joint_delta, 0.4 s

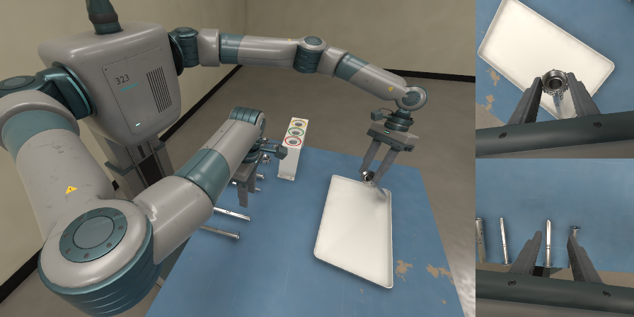R joints 87 18 -95 117 -95 86 -88, 470 -2 168, 0 0 -100, 14 -99 0, 47. L joints 86 33 -100 47 -63 78 -123, 769 307 142, -5 -36 -93, -74 64 -20, 46. Torso joints 814. Base. Camera 681 -342 690, -42 60 -68, 84 54 -4

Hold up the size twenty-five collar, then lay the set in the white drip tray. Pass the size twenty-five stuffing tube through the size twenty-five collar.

L533502434633381480490490 B500500500
